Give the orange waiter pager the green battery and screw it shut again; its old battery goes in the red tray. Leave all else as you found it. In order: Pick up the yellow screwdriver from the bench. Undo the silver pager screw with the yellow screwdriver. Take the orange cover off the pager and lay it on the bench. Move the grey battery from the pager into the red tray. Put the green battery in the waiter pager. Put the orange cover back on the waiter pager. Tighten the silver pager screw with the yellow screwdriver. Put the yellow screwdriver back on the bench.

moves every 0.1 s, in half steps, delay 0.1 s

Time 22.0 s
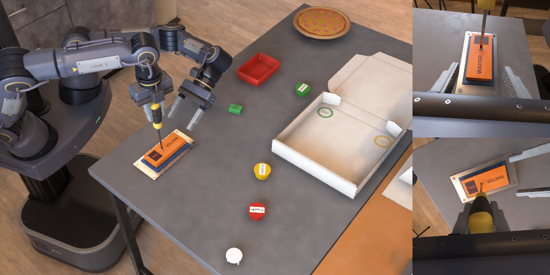C547 R458724480500600500569500572029e381665463 L472748496445557438425500566072e463737595

R498504502500372500500
R498504500500372500500e512520476
R498504500500372500500
R498504500500372500500
R498504500500374500500
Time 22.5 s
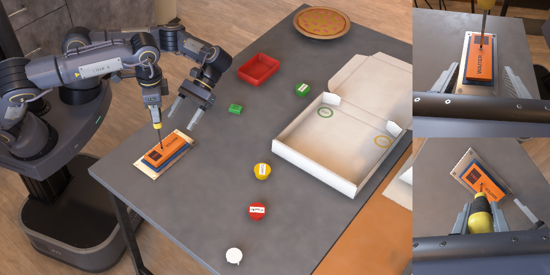C547 R458724480500600500465500594029e383669457 L472748496445557438425500566072e463737595

R498504500500374500500
R498504500500370500500e514522476
R498504500500372500500
R498504500500374500500
R498504500500376500500
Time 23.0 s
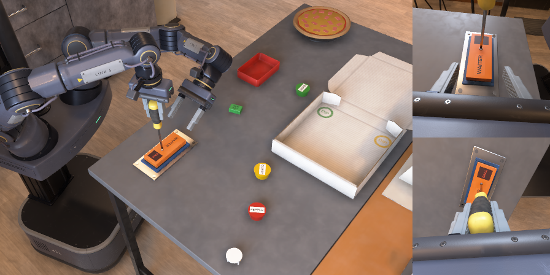C547 R458724480500600500401501511029e385673453 L472748496445557438425500566072e463737595

R498504500500372500500
R498504500500372500500e514526478
R498504500500382500500
R498504500500398500500
R498504500500436500500
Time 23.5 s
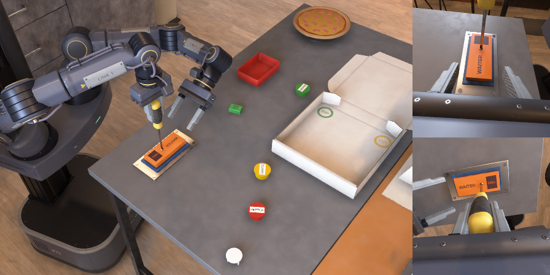C547 R458724480501600500440500420029e387677449 L472748496445557438425500566072e463737595

hold
hold
hold
R498498500500508500500
R498492500500526500500
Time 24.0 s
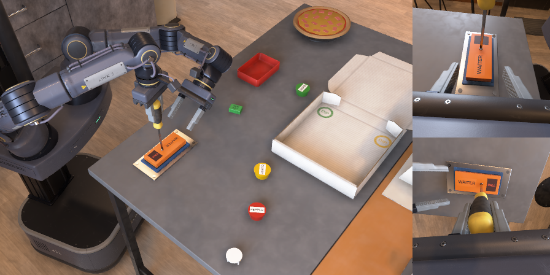C547 R458724480501600500448500415029e387678448 L472748496445557438425500566072e463737595

R498490500500564500500
R498490502500600500500
R498494502500618500500e496486513
R498496502500622500500
R498498500500626500500
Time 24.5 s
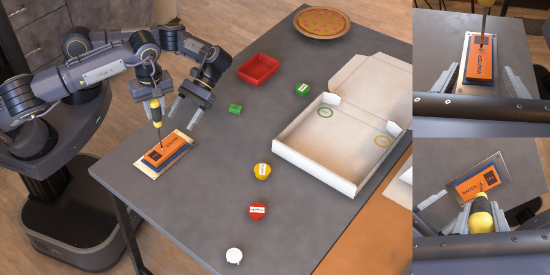C547 R458723480500600500402500481029e386674452 L472748496445557438425500566072e463736595

R498498500500624500500
R496498499500624500500
R498498500500626500500e495488515
R498498500500626500500
R498498502500624500500
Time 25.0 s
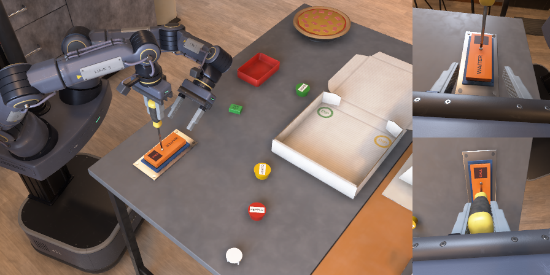C547 R458723480500600500438500578029e384670456 L472748496445557438425500566072e463736595

R498498502500626500500
R498498500500626500500
R498498500500624500500e496492513
R498498500500624500500
R498500500500622500500
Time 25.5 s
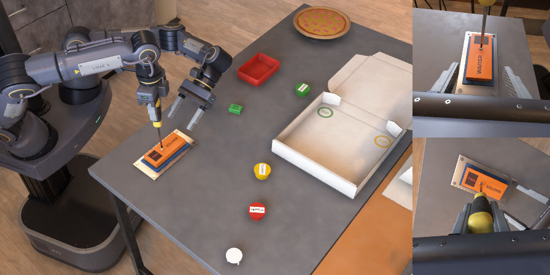C547 R458723480499600500543500590029e382666461 L472748496445557438425500566072e463736595

R498498500500622500500
R496498499500626500500
R496498499500626498500
R498498500500624498500
R498498500500622500500e499496516
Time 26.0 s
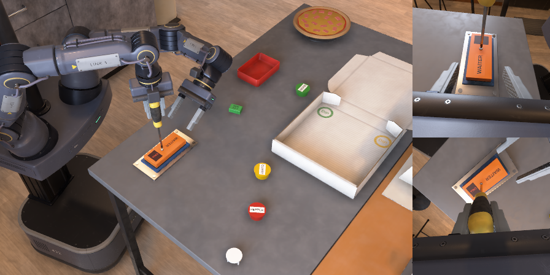C547 R458723480500600501600500502029e380663467 L472748496445557438425500566072e463736595

R498500500500606500500
R498502500500590500500
R498506502500554500500
R496510501500512500500
R496508499500454500500
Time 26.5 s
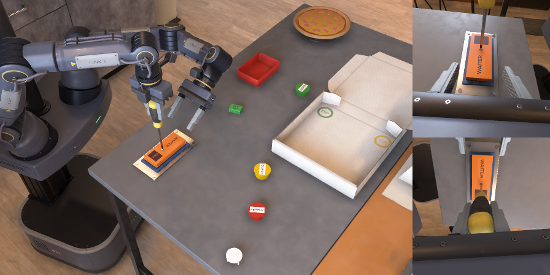C547 R458724480500600500583500444029e380662469 L472748496445557438425500566072e463737595

R498504500500406500500
R498504500500380500500
R498504500500372500500
R498504498500372500500e509516471
R498504500500374500500
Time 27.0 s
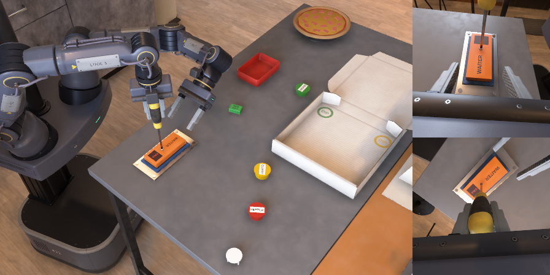C547 R458724480500600500593500537029e381664465 L472748496445557438425500566072e463737595

R498504500500374500500
R500504500500372500500
R500504500500372500500
R498504500502372500500
R498504500502374500500
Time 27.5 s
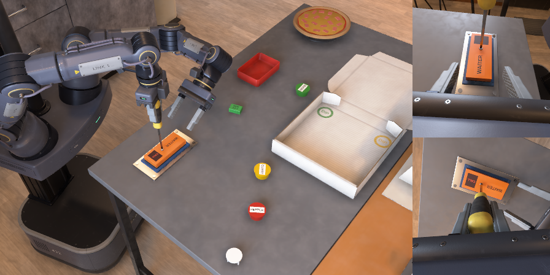C547 R458724480500600500510500600029e382667460 L472748496445557438425500566072e463737595

R498504500500372500500e510520473
R498504500500372500500
R498504500502372500500
R498504500502370500500
R498504502500374500500
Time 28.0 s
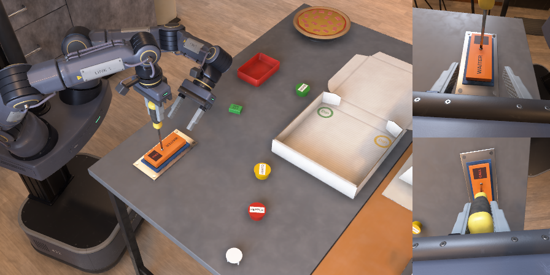C547 R458724480500600499415500553029e384671455 L472748496445557438425500566072e463737595

R498504502500372500500
R498504500502372500500e512526476
R498504500502372500500
R498504500502376500500
R496504499500378500500
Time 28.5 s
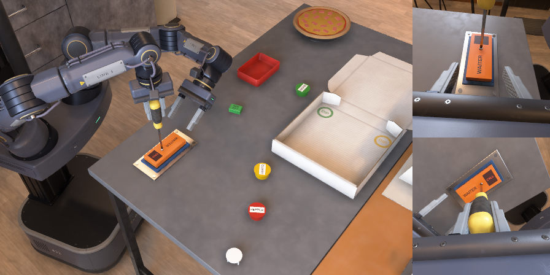C547 R458724480500600499415500448029e386676450 L472748496445557438425500566072e463737595

R498504500500396500500
R498504500502432500500e509518485
hold
hold
R498504500500498500500
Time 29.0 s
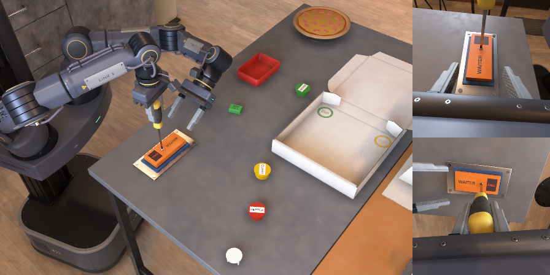C547 R458724480501600500449500414029e387678448 L472748496445557438425500566072e463736595

hold
R498502500500500500500
R498498500500510500500
R498492500500526500500
R498490500500562500500
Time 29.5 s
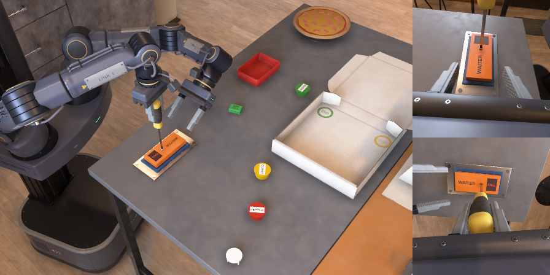C547 R458724480500600500443500418029e387678449 L472748496445557438425500566072e463737595

R498490502500600500500
R498494502500618498500e493486515
R496496499500622498500
R496498499500624500500
R498498500500626500500
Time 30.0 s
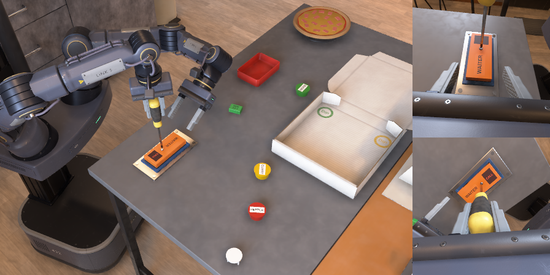C547 R458723480500600499400500503029e385673453 L472748496445557438425500566072e463737595

R498498502500624500500
R498498500500626500500e498488514
R498498500500626500500
R498500500502626500500
R498498500500622500500
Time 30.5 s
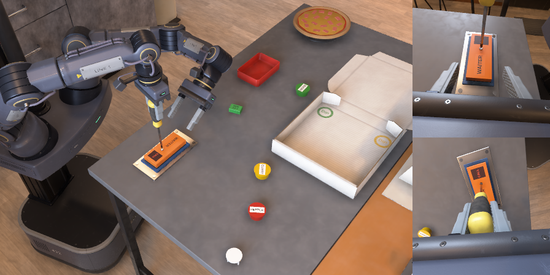C547 R458723480500600500458500591029e383669457 L472748496445557438425500566072e463736595

R498498500500622500500
R498498500500624500500
R498498500500624498500e495492515
R498498502500626498500
R496498499500626500500
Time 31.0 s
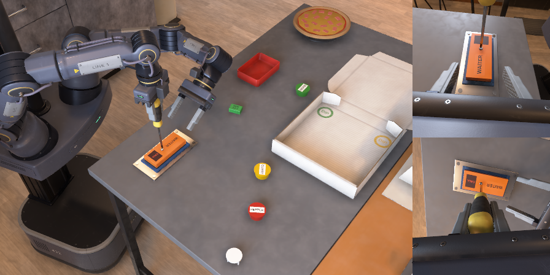C547 R458723480500600500561500579029e382666462 L472748496445557438425500566072e463737595

R496498499500626500500
R498498500500624500500
R498498500500626500500
R498498500500622500500
R498500500500608498500e498494512
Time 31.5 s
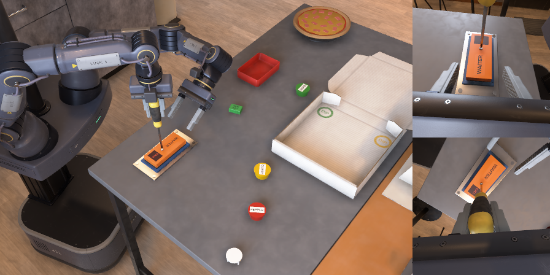C547 R458723480500600500598500481029e380663468 L472748496445557438425500566072e463737595

R498502502500588498500
R498506500500552500500
R498510500500512500500
R498508500500454500500
R498504500500406500500
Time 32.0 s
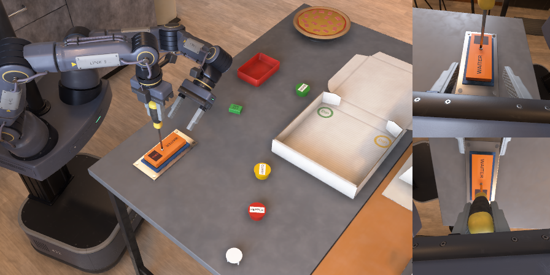C547 R458724480500600500589500453029e380662469 L472748496445557438425500566072e463737595

R498504500500380500500
R498504500500372500500
R498504500500370500500
R498504500500370500500e509516471
R498504500500374500500
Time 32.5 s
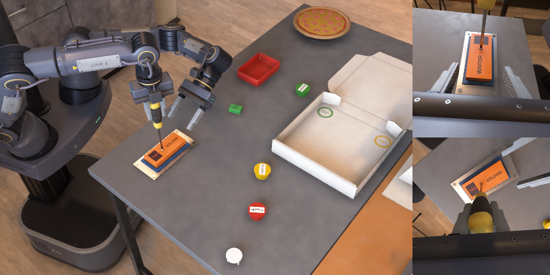C547 R458724480500600500583500556029e381665464 L472748496445557438425500566072e463737595

R498504500502374500500
R498504500500372500500
R498504500500372500500
R498504500500370500500
R498504500500372500500e510522475
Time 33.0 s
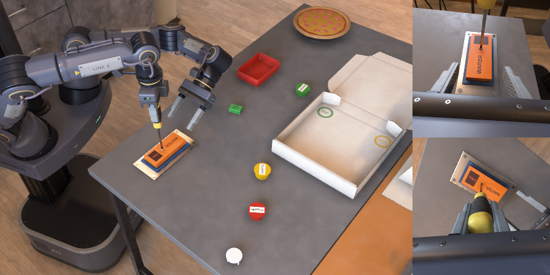C547 R458724480500600499487501599029e383668459 L472748496445557438425500566072e463737595

R498504500500374500500
R498504500502370500500
R498504500502370500500
R498504500500372500500
R498504502500374500500e512522478
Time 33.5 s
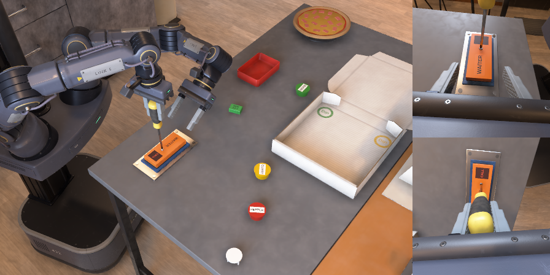C547 R458724480500600499405501532029e384672454 L472748496445557438425500566072e463737595

R498504500500374500500
R498504500502374500500
R498504500502372500500
R498504500500380500500
R498504502500396500500e513524482
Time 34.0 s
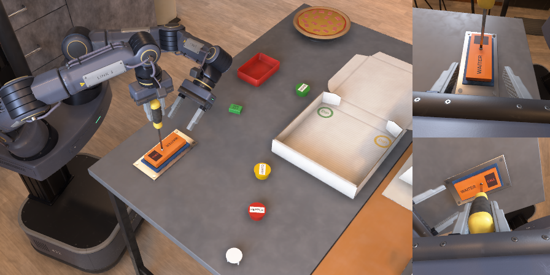C547 R458724480501600499427500431029e386676450 L472748496445557438425500566072e463737595

R498504500502434500500
R498504500502472500500
hold
hold
R498498500500508500500
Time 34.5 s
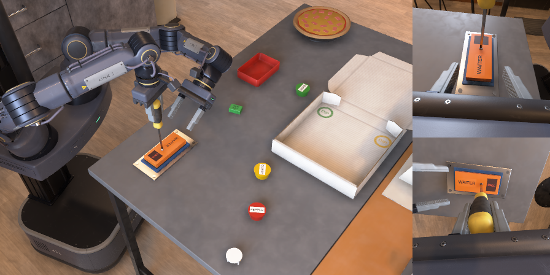C547 R458724480501600499449500414029e387678448 L472748496445557438425500566072e463737595

R498492500502524500500
R498490500502564500500
R498490500500600500500
R498494502500620500500
R498496500500622500500e495486515
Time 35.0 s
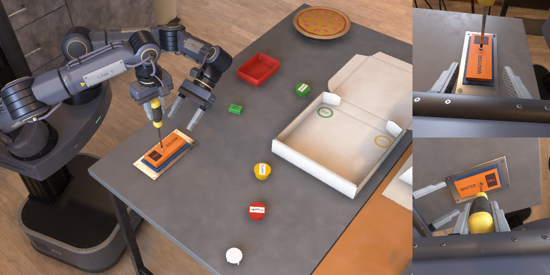C547 R458722480500600500408500460029e386675451 L472748496445557438425500566072e463737595

R498498500500624500500
R498498500500626500500
R498498502500626500500
R498498500500626500500
R498498500500624500500e498488514
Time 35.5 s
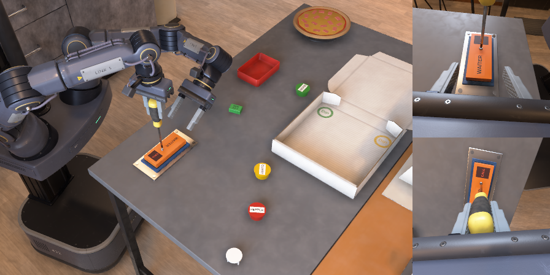C547 R458722480500600500423500564029e384670456 L472748496445557438425500566072e463737595

R496498499500624500500
R496500499500626500500
R498498502500624500500
R498498502500622500500
R498498500500624500500
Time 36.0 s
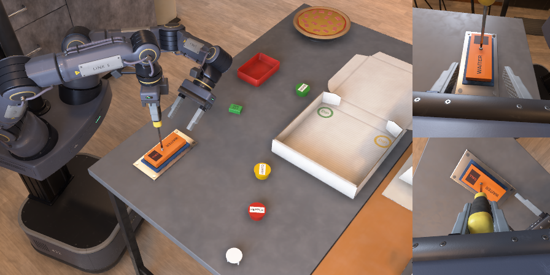C547 R458722480500600500522500598029e382667460 L472748496445557438425500566072e463736595

R498498500500624500500e498494514
R498498500500626498500
R498498500500624498500
R496498499500624500500
R498498500500624500500
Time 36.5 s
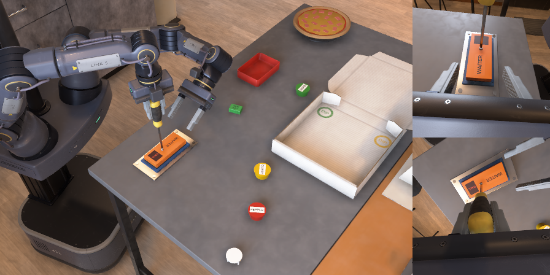C547 R458722480500600500597500525029e381664465 L472748496445557438425500566072e463736595

R498498500500622500500
R498500502500608498500
R498502500500588498500
R498508500500552500500
R496510499500514500500
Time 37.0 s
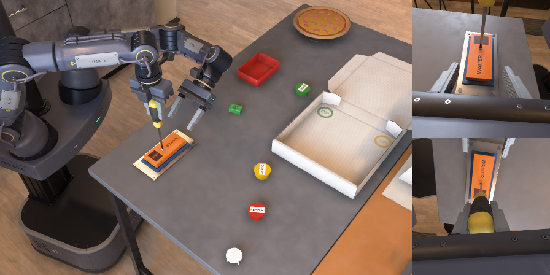C547 R458723480501600500583500444029e380662470 L472748496445557438425500566072e463737595

R496508499500456500500e507510483
R498504500500406500500
R500504500500378500500
R498504500500372500500
R498504500500374500500
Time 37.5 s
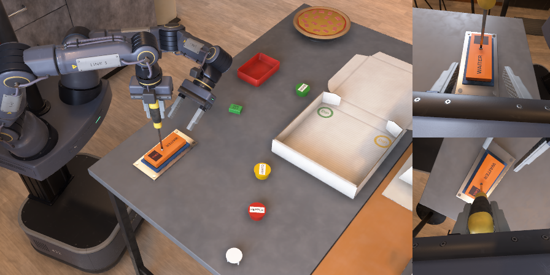C547 R458724480500600500599500515029e381664465 L472748496445557438425500566072e463737595

R498504500500372500500
R498504500500372500500
R498504500500370500500e510518473
R500504500500370500500
R500504500502370500500
